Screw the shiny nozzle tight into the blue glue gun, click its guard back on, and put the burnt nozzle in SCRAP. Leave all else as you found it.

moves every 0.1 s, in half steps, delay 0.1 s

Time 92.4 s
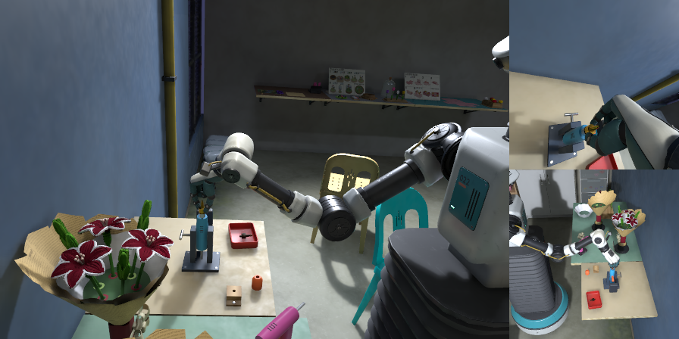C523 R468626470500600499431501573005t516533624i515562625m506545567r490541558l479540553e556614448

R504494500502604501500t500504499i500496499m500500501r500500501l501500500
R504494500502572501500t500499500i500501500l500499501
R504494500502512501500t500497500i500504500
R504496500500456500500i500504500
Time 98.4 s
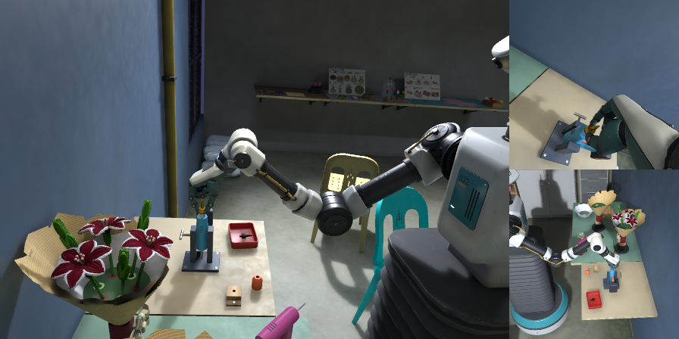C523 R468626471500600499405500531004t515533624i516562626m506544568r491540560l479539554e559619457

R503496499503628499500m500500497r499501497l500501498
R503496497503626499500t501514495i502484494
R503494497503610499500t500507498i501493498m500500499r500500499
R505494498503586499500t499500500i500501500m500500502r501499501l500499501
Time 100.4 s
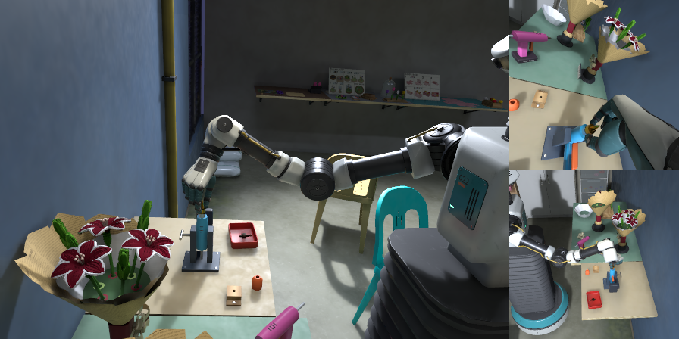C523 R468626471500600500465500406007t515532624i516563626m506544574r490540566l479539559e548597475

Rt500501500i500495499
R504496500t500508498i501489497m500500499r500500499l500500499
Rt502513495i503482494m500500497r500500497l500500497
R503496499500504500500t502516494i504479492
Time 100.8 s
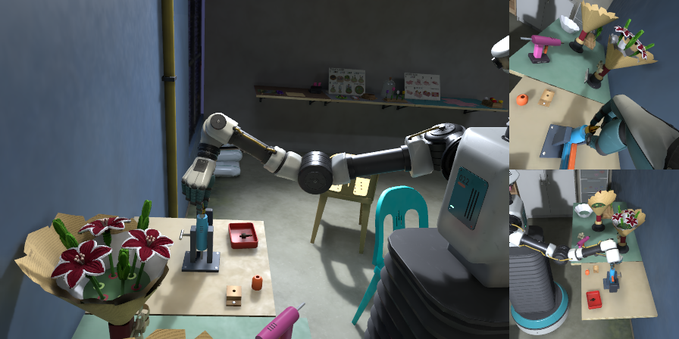C523 R468626471500600500470500405005t515533624i515562626m506544573r490540565l479539558e547595475

R503496499500528500500m500500497r500500497
R504496500500558500500t502516495i503481493m500500497r500500497l501501498
R504496500500588500500m500500497l501501498
R504496500500608500500m500500497r500500497l501501498
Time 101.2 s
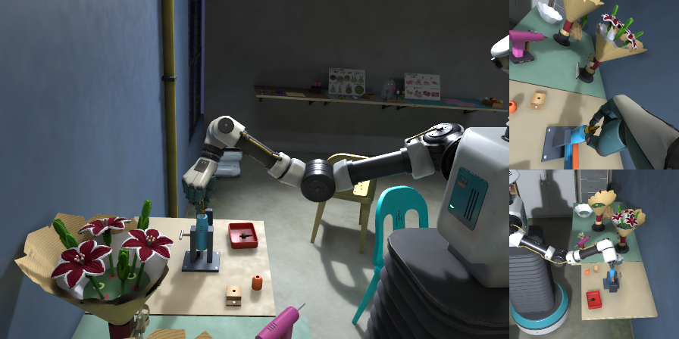C523 R468626471500600500440500420004t515533624i517561626m507544569r490540561l479540555e553606476

R504496500500622500500m500500497r500500497l500500498
R504496500500628500500
R503496499500628500500i501480493m500500497r500501498l500500498
R503496499502630501500
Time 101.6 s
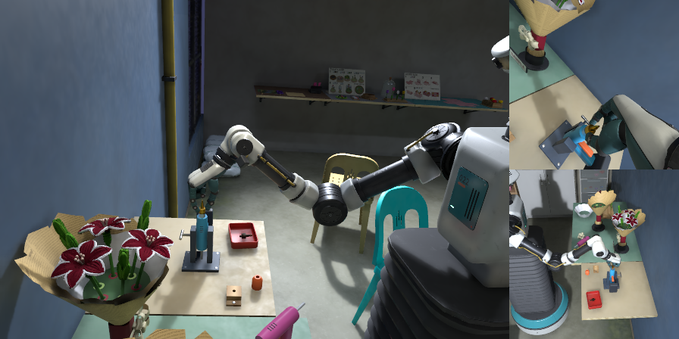C523 R468626471500600499401500490004t515533624i517561626m507544566r491540558l479540553e559619465

R504496500503630499500
R504496500503628499500m500501498r499501499l500501499
R504496500503630499500
R505496498503626499500t500514495i503483494
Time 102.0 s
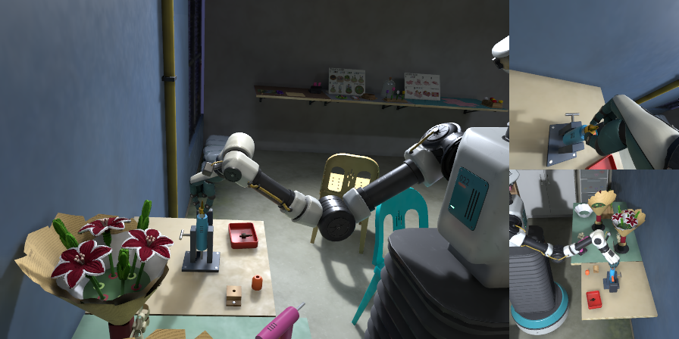C523 R468626471500600499428501570005t517533624i515561626m507545563r490541557l479541552e557615449

R505496498503608499500t500506498i501493498m500500501
R504496500503580499500t500499500i500501500m500499501r501499501l500499501
R504496500500524500500t500498500i500503500
R504496500500466500500t499496500i499505500
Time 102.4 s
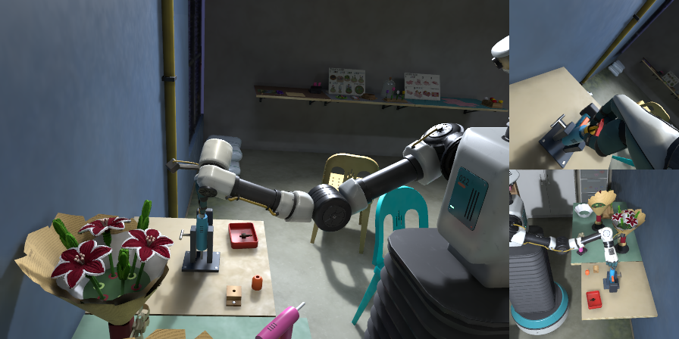C523 R468626471500600500474500597008t517531624i515563626m507544564r491541558l478540552e551605445

R503498499500418500500t500497500
R503496499500390500500
R503496499500376500500t499500500m500501503r499500503l500500502
R503496499500372500500m500500504r499500504
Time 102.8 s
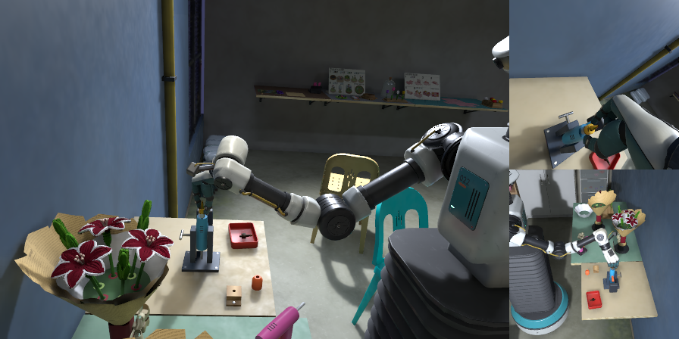C523 R469626471501600500420501560012t517528624i515566626m507544565r491540558l478540553e558617451

R501496498499372502500r500499504l501499505
R501494498499372502500t499500500i500499499m500498505r500499503
R501496496499370502500r500499503l501499504
R501494496500372500500m500499504l500500502
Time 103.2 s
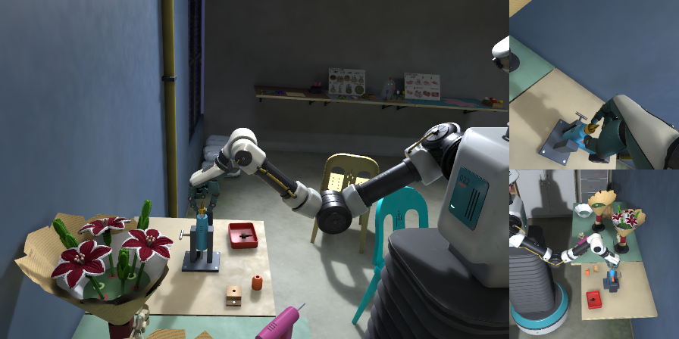C523 R469626471500600501402500479011t515528624i515566625m507542570r490539563l479539558e559618467

R503494499498376499500r500500502l500500502
R503494499498382499500m499500502r500501501
R503494499496396500500t500505500i501496500m499501502r500501502
R503494497497416501500r500501501
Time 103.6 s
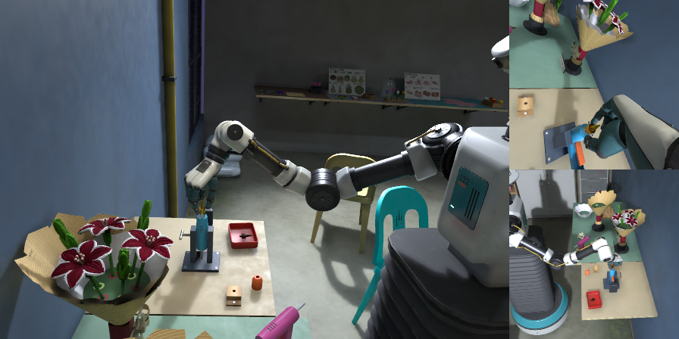C523 R468626471500600501446501416010t515529624i515566625m506542573r490540565l479539560e552604476

R503494497498460499500i501496500
R503496497500516500500t500504500i499500500m500501501
R504496500500568500500t500503499i500497499
R504496500500600500500t501509497i501491497m500500498r500500498l500500498
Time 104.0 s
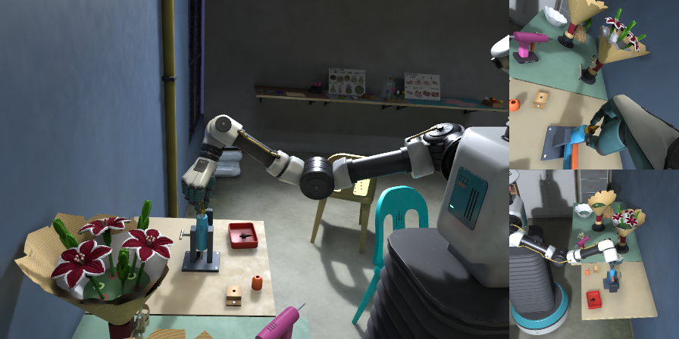C523 R468626471500600500446500416006t515533625i515565626m506544574r490540566l479539560e552604476

R503496497500618500500t502514495i503484495m500500497r500500497
R501496496500624500500t502514495i503482494m500500497l501500497
R503496497500626500500m500500497r500500497
R503496497502628501500m500500497r500500497l501501497
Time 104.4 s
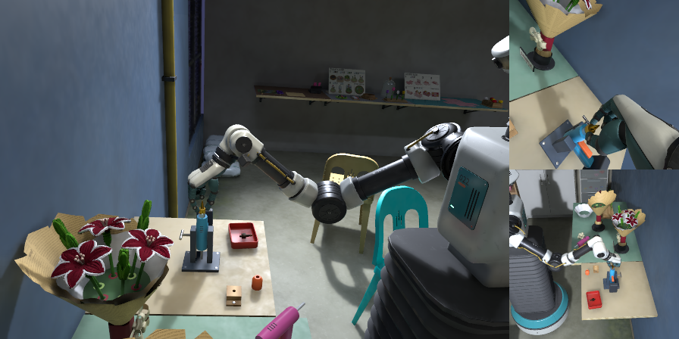C523 R469626471500600499402500481004t515534624i516563625m506544571r490540563l479539557e559618467

R503496497502630501500m500500497r500500497
R503496499502628501500m500500497r500500497l500500498
R503496499501626498500m500500497r500500497l500500498
R503496499501624498500
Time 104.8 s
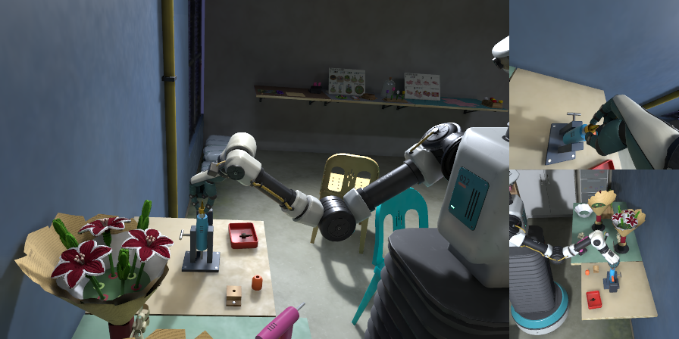C523 R469626471500600499422501563004t516534624i517562625m506544567r491540559l479540554e558617450

R503496499503616499500t501509497i501490497
R503494499504594500500t500502500i500499500m500500501r500500501l500500501
R503494499502554501500t500499500i500502500
R504496500500494500500t500498500i500503500
